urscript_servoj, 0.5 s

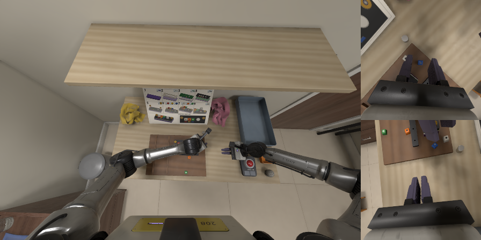R joints 39 69 -93 111 -77 25 -76, 299 -265 98, 2 67 -74, 100 -3 1, 7. L joints 29 9 -78 94 -162 60 22, 362 -136 81, 29 -47 -83, -85 -52 0, 38. Torso joints 489. Base. Head 0 69. Camera 216 0 832, 36 0 -93, 0 -100 0
servoj([0.6823, 1.2087, -1.6185, 1.9391, -1.3451, 0.4379, -1.3348]) # right
rq_move(237) # right
servoj([0.5056, 0.1525, -1.3647, 1.6435, -2.8241, 1.0554, 0.3853]) # left
rq_move(153) # left
set_torso([0.489])
set_base([0.000, 0.000, 0.0000])
set_head([-0.0015, 1.2000])

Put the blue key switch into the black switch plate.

servoj([0.6779, 1.2153, -1.6130, 1.9368, -1.3310, 0.4434, -1.3519]) # right
rq_move(232) # right
servoj([0.4850, 0.1113, -1.3671, 1.5693, -2.8644, 1.0313, 0.4046]) # left
set_base([0.000, 0.000, 0.0002])
set_head([-0.0031, 1.2000])
